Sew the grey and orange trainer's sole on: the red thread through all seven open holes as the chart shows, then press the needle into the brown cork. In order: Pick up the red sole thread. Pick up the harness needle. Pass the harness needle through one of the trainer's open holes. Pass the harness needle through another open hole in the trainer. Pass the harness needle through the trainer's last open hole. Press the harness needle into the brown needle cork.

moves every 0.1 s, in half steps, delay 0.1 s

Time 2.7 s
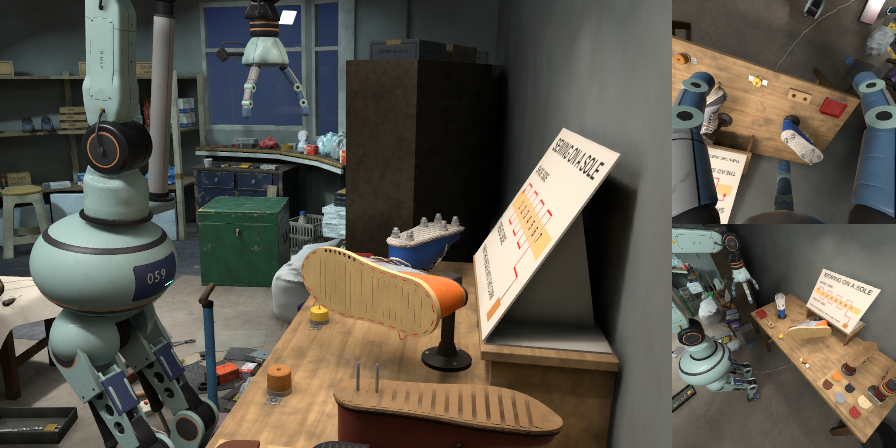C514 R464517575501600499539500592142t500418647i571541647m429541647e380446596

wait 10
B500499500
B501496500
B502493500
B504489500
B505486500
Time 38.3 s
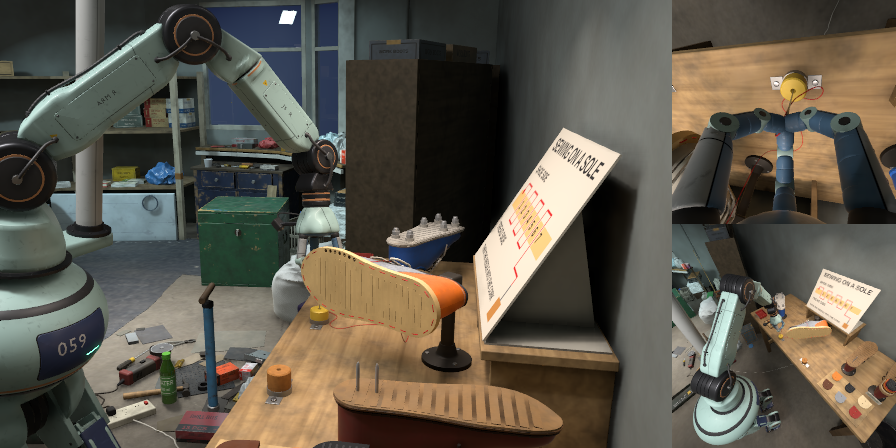C514 R493602550504598480574510566000t500495634i506504635m495505634e435482531

hold
hold
hold
hold
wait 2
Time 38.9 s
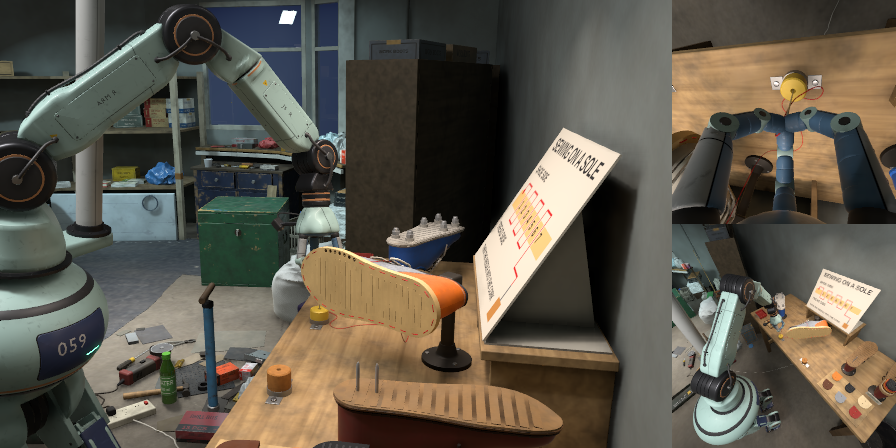C514 R493602550504598480574510566000t500495634i506504635m495505634e435482531

hold
hold
hold
hold
hold
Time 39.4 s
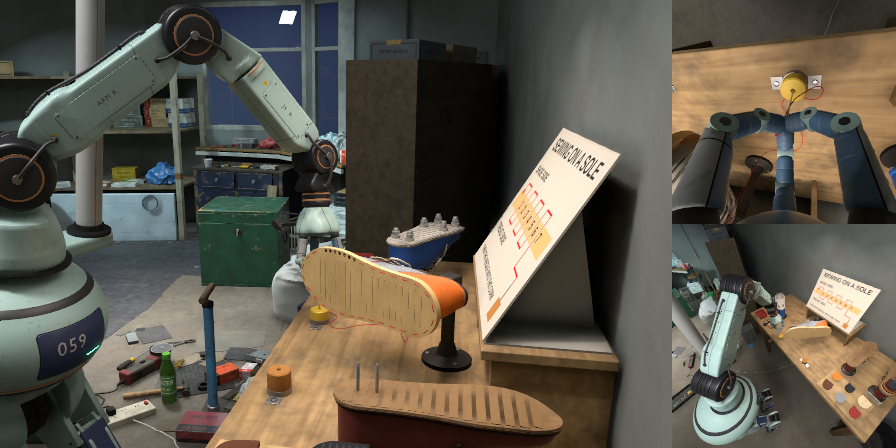C514 R493602550504598480574510566000t500495634i506504635m495505634e435482531

hold
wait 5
R500502500
R500504500
R500504500
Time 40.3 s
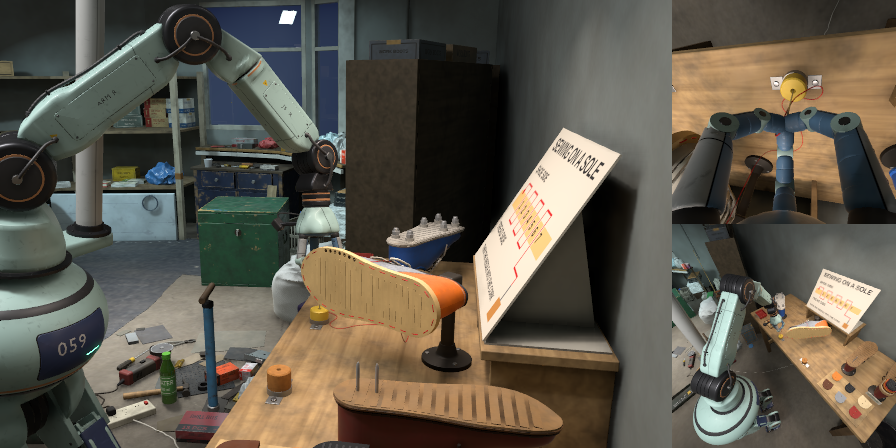C514 R493602550504598480574510566000t500495634i506504635m495505634e435482531

hold
R500502500
hold
hold
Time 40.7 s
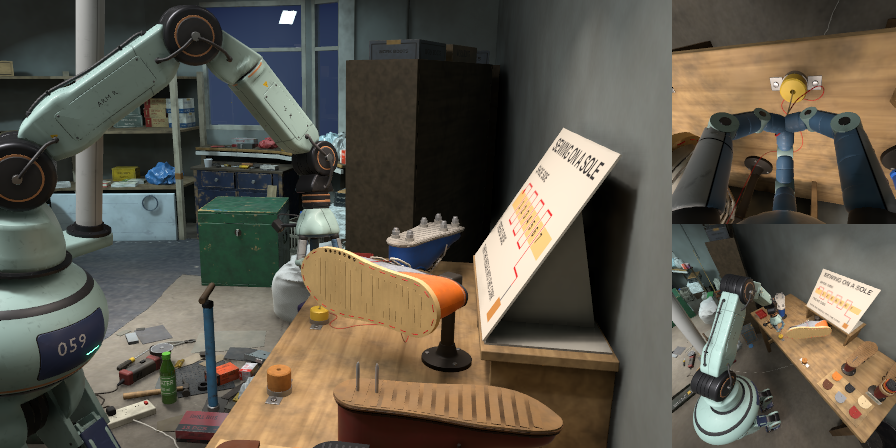C514 R493603550504598480574510566000t500495634i506504635m495505634e435483531

hold
Rt500505496i494496495m505495496
Rt500499497i499499496m500498497
Rt500492499i505502498m494502499
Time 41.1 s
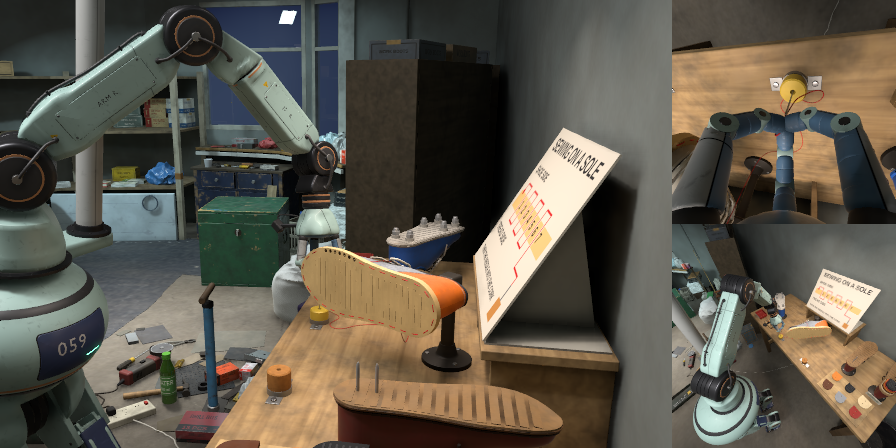C514 R493603550504598480574510566000t500495634i506504635m495504634e435483531

Rt500490499i508504498m491504499
Rt500490500m492505500
Rt500495500m495503500
Rt500499500
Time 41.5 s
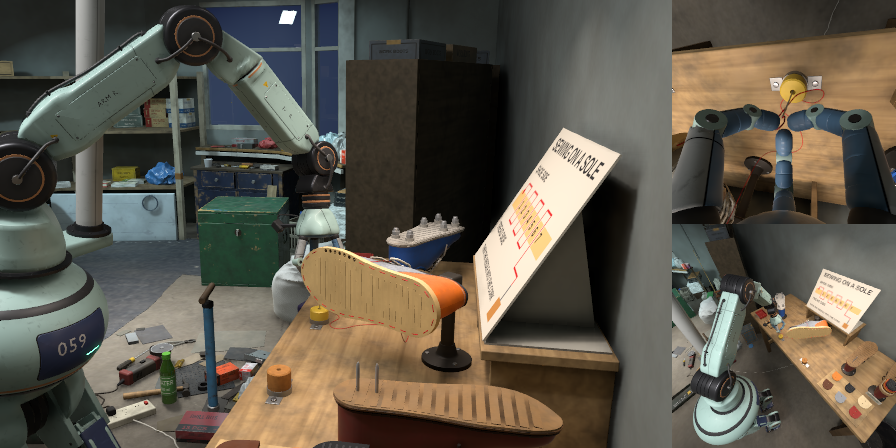C514 R493603550504598480574510566015t500484633i513507632m487508632e435483531

hold
hold
Rm500499500
hold
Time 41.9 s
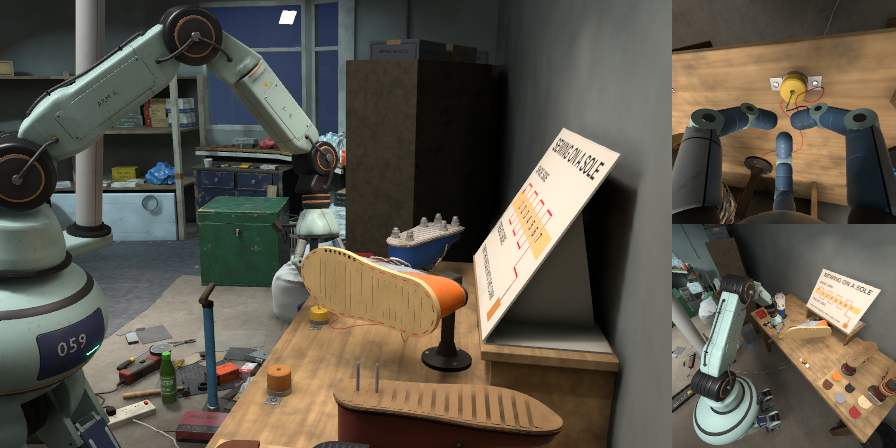C514 R493603550504598480574510566016t500484633i514508632m486509632e435483531

hold
R500496500
R500486500
R499474502
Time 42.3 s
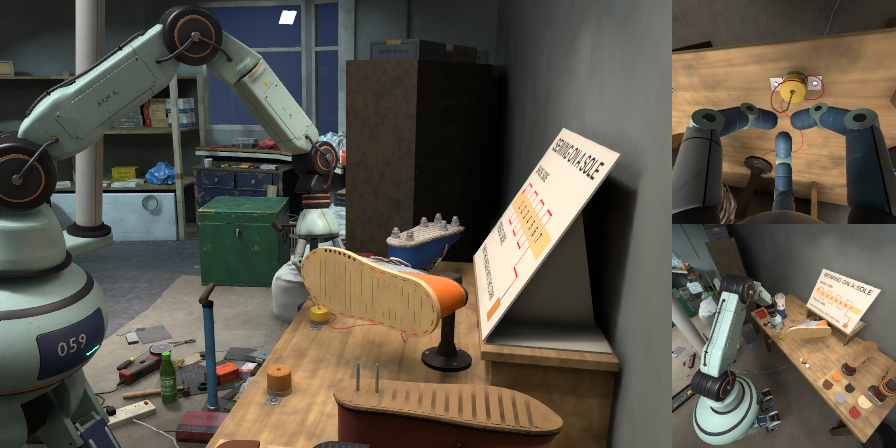C514 R493602550504598480574510566016t500484633i514508632m486508632e435482531

R495464507
R493458510
R492456512
R492464509
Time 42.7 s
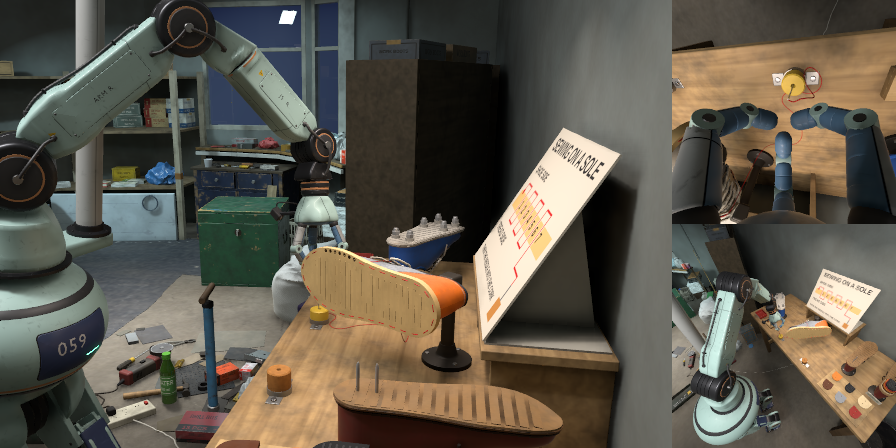C514 R492595551505598480574510566016t500484633i514508632m486508632e432478530

R497482505
hold
R500500500
hold
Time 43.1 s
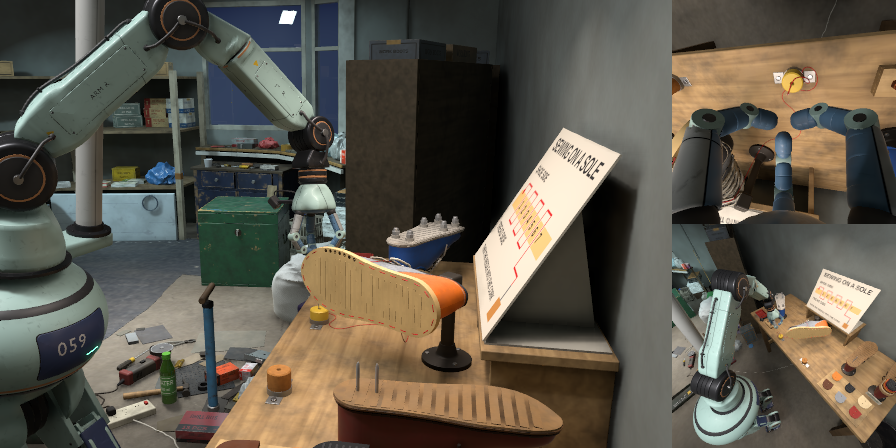C514 R491590552505598480574510566016t500484633i514508632m486508632e430476530

hold
hold
hold
hold
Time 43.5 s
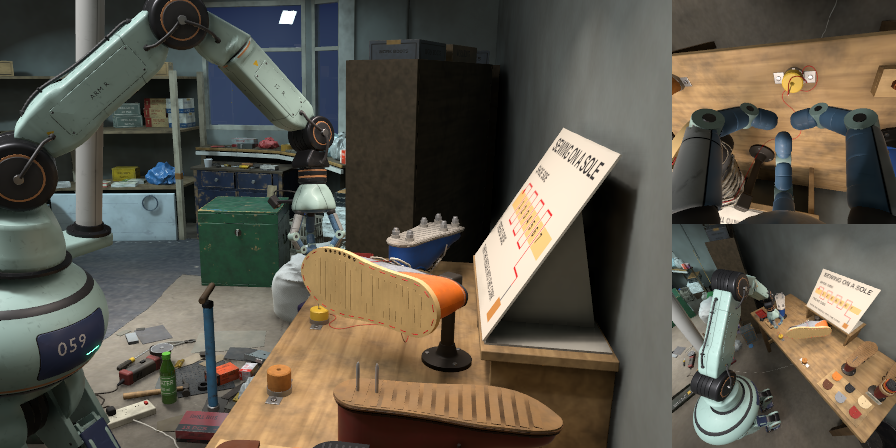C514 R491590552504598480574510566016t500484633i514508632m486508632e430476530

hold
hold
hold
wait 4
R498498503493484503500
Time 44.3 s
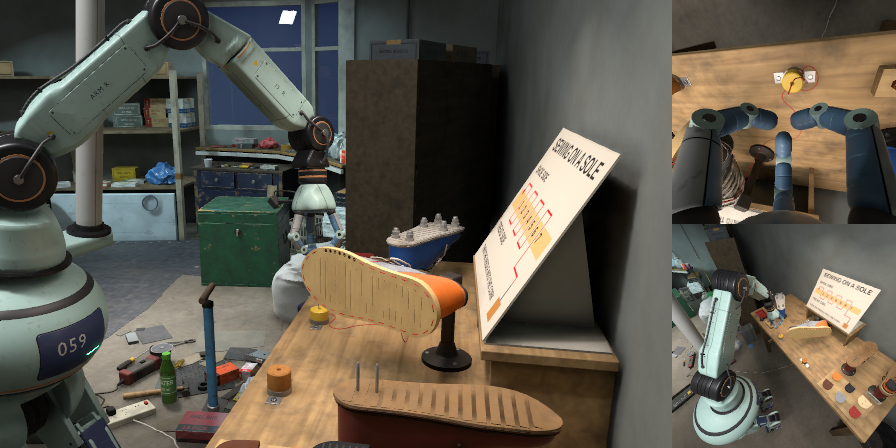C514 R491590552504598480574510566016t500484633i514508632m486508632e430476530

R494496508485464507500
R493496510479450510500
R494498508472444512500
R494498508471442514500
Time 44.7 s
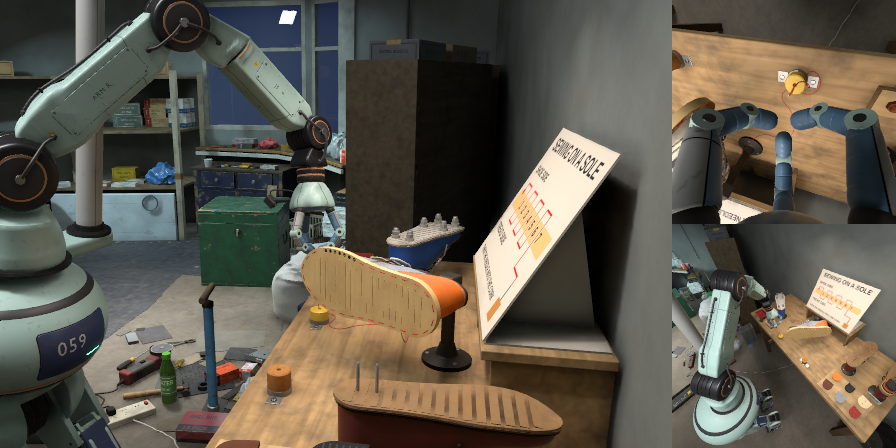C514 R490589553506595469551523583016t500484633i514508632m486508632e429478535

R494500508470440516500
R493500507467440519500
R494500508466444518500
R494500508465446519500
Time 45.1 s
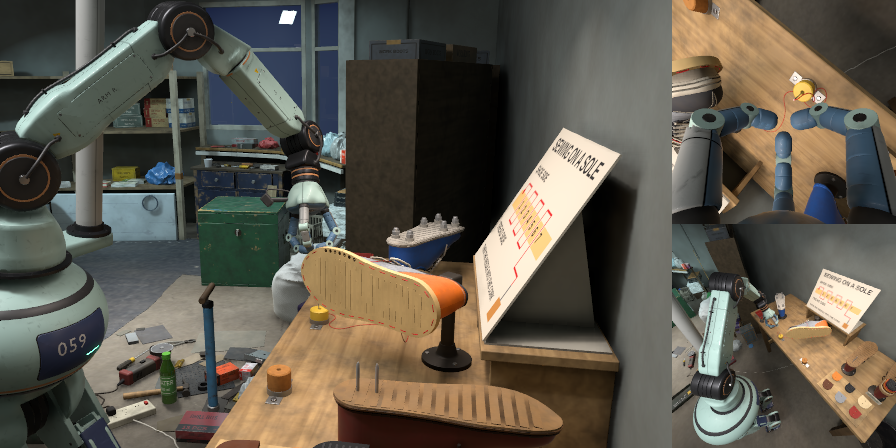C514 R489589554512587452507548588016t500484633i514508632m486508632e429482543

R493500507464446521500
R493502507461446522500
R493502507461450522500
R494504505460452523500
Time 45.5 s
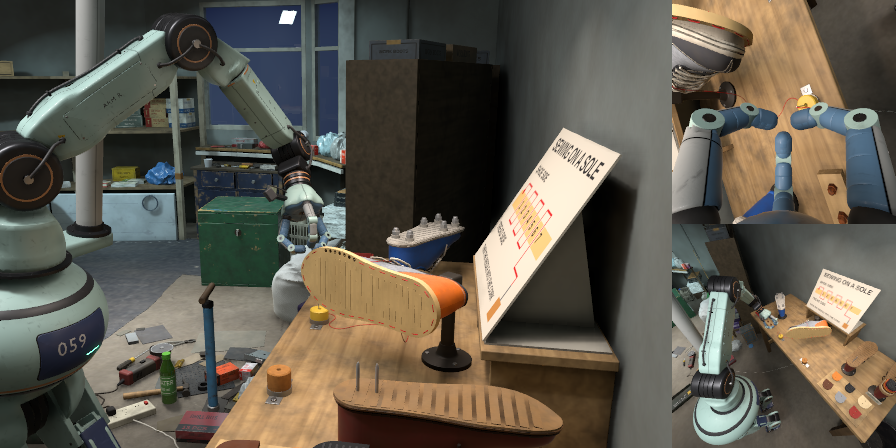C514 R487589555523573436466568565016t500484633i514508632m486508632e428486550

R494504505457454524500
R494504505453454526500
R492506504453456526500
R492510504453460526500
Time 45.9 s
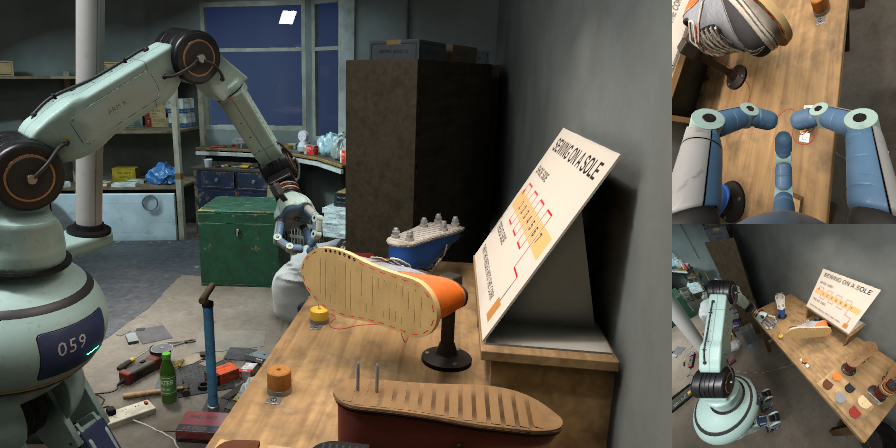C514 R486589556535555424435573523016t500484633i514508632m486508632e427493558

R495510504452462527500
R496510502450464526500
R497510501447464527500
R497510501445466527500
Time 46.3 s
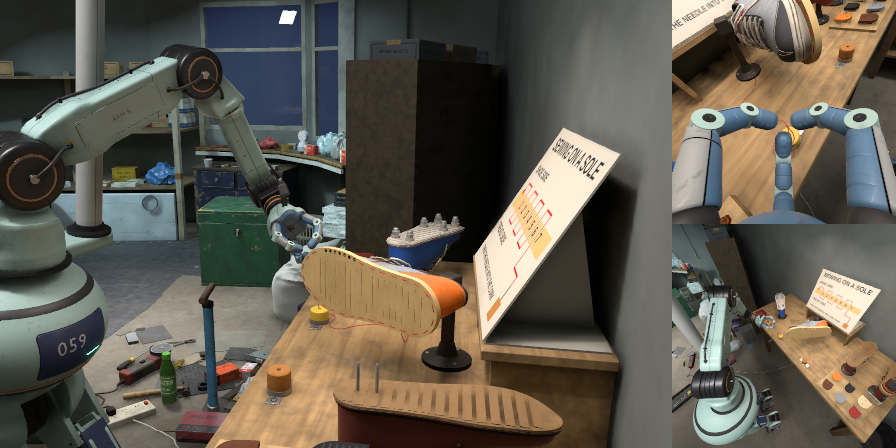C514 R486590557548534419421558477016t500484633i514508632m486508632e427501565

R497512501446470526500
R497512498444472525500
R497512498444474525500
R498512499451480522500
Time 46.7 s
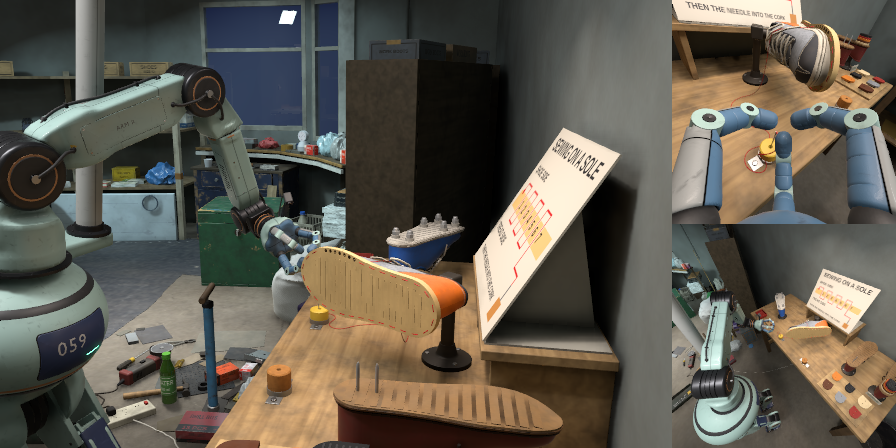C514 R486592557562511422422523442016t500484633i514508632m486508632e427511570

R498512499460484516500
R501508498477490508500
hold
R500500500
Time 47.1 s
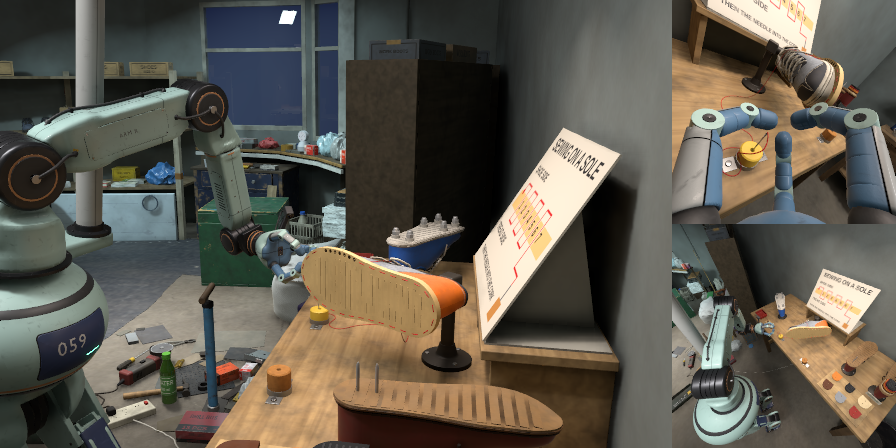C514 R486594557568500427427500432016t500484633i514508632m486508632e428515571

hold
R500504500
R498522499499500497500
R498542499497500493500
R498556499497500491500
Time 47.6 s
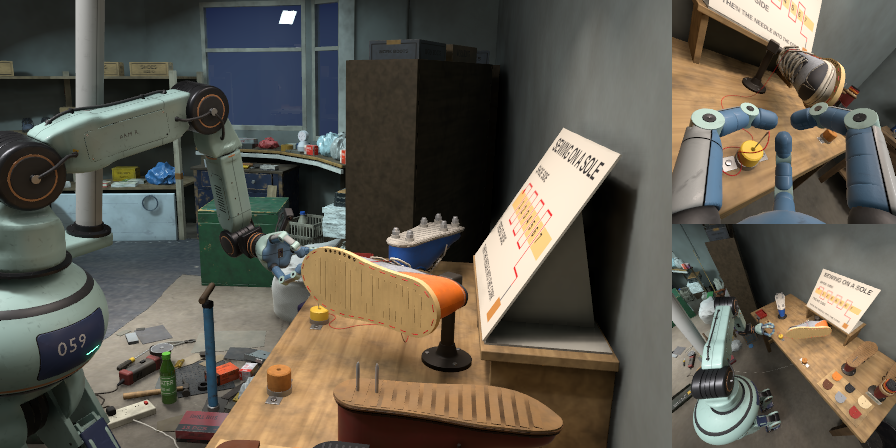C514 R485597557568498427427501432016t500484633i514508632m486508632e429521572

R499560497497500491500
R505548489498500492500
R511530484499500494500
R514514483
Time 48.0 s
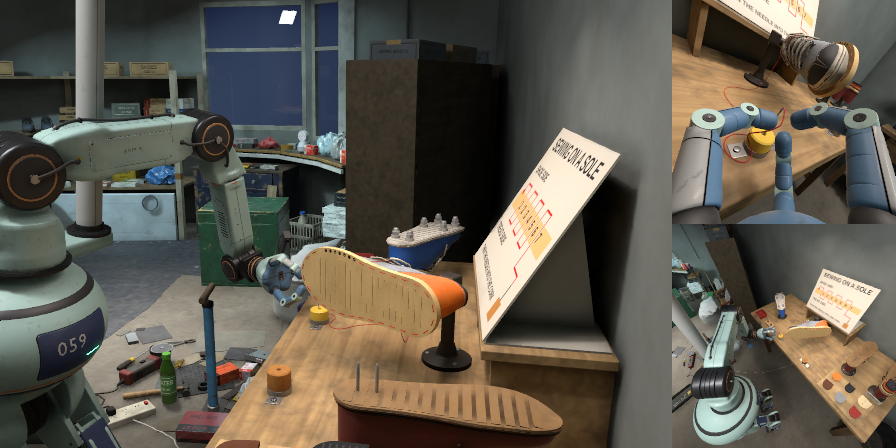C514 R486608555568492427427505432016t500484633i514508632m486508632e431533572

R514506483
R513502485
R514500487
R515500486
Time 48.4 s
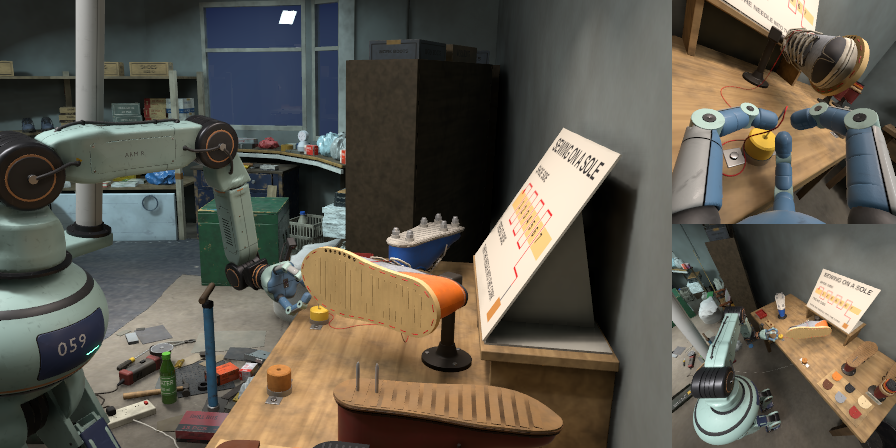C514 R489609552568492427427505432016t500484633i514508632m486508632e433534570

R513500485
hold
R503500499
hold
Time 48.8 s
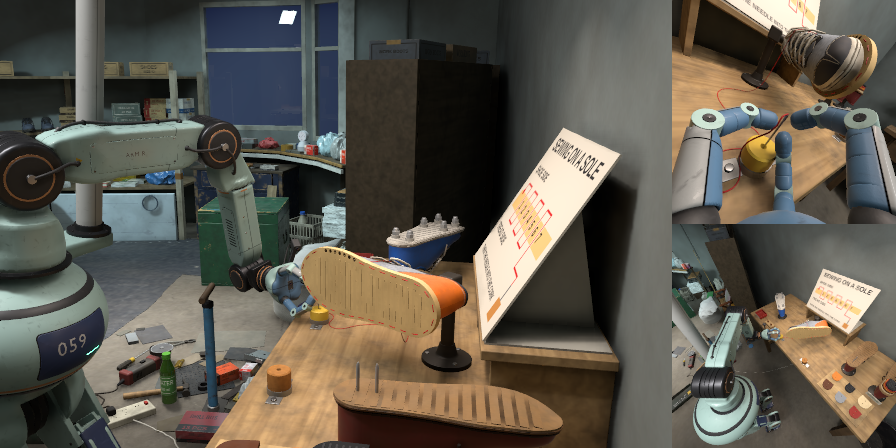C514 R491609550568492427427505432016t500484633i514508632m486508632e434534569

hold
Rt500505500i496498500m504498500
hold
Rt500505500i496498500m504498500
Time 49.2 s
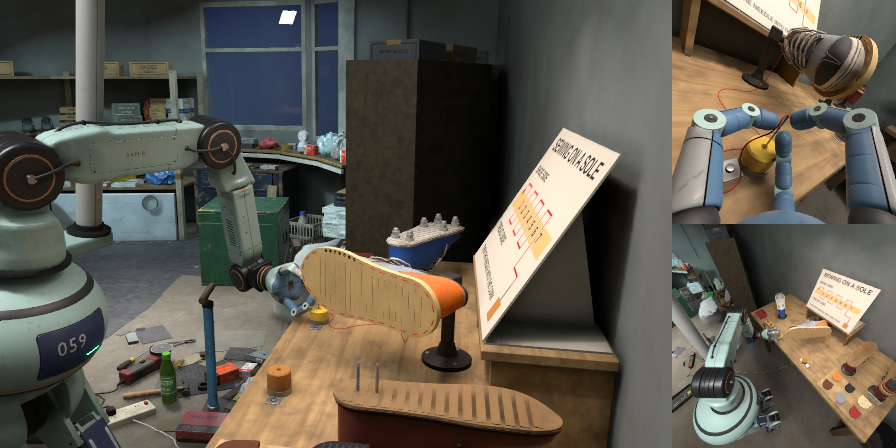C514 R492609550568492427427505432010t500488633i512507632m488506632e434534569

Rt500505500i496498500m504498500
Rt500505500i496498500m504498500
Rt500505500i496498500m504498500
Rt500501500i496497500m505498500
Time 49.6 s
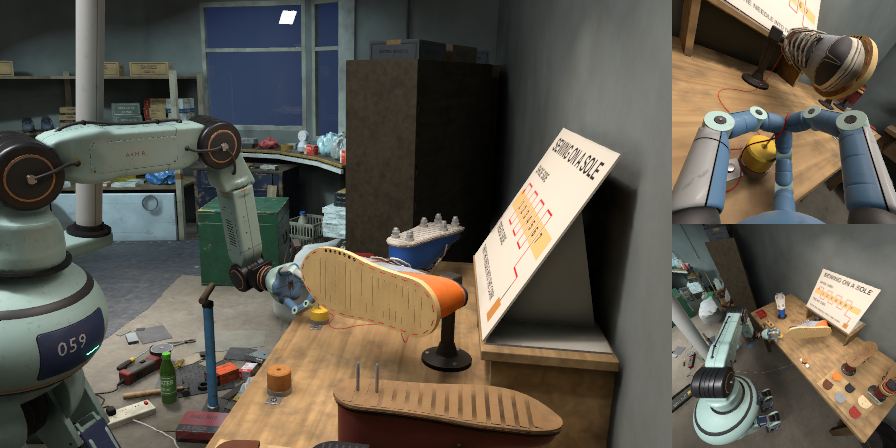C514 R492609550568492427427505432002t500493633i508505633m492505633e434534569

Rt500500499i495497499m505497499
Ri494496499m505497499
Rm506496499
Ri493496498
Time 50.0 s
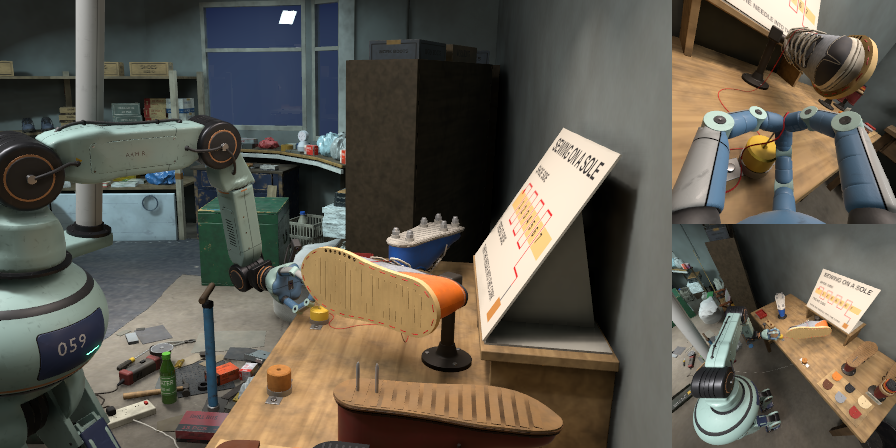C514 R492609550568492427427505432000t500491634i506503635m494503634e434534569

Rt500504498i495498497m504498497
Rt500507496i491496493m508497494
Rt500510493i488495489m511495490
Rt500510493i488494489m512494490
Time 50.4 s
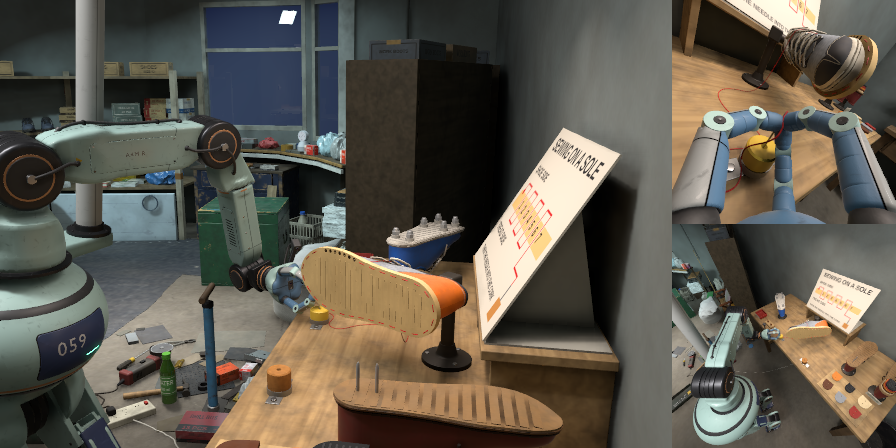C514 R492609550568492427427505432000t500491634i506503635m494503634e434534569

hold
hold
R498490499
R497478501
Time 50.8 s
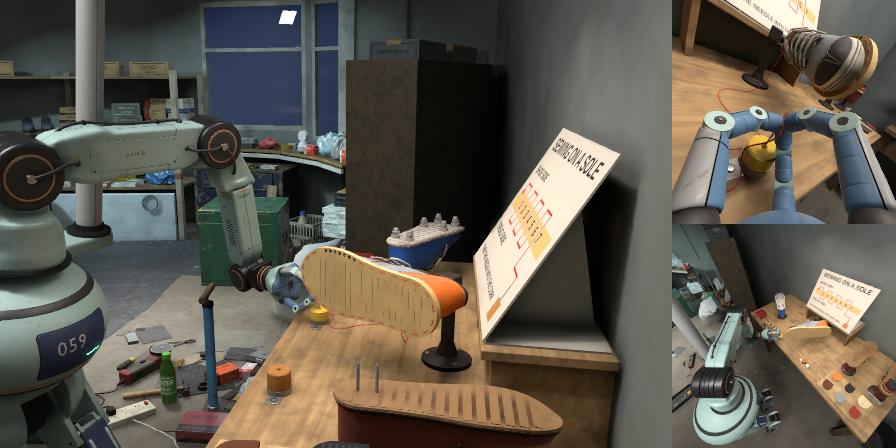C514 R491608550568492427427505432000t500492634i506503635m494503634e434533569

R497472501
R497472501
R496470502
R496468502
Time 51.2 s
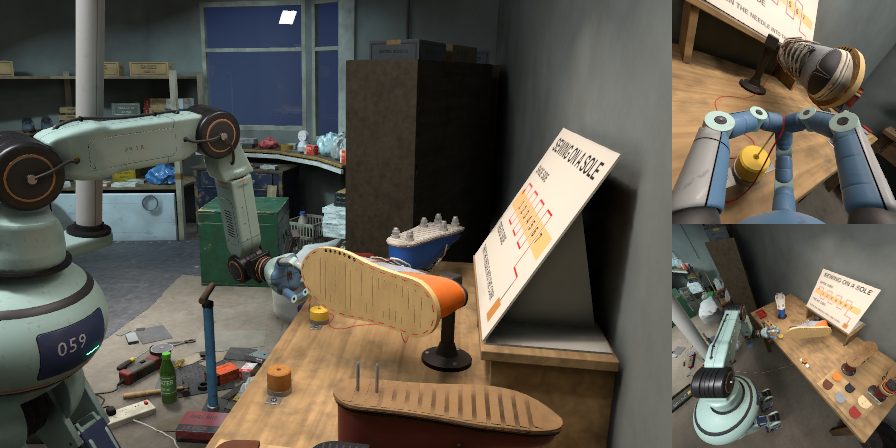C514 R491602550568492427427505432000t500492634i505503635m494503634e434527568

R497480501
R500492500
hold
hold
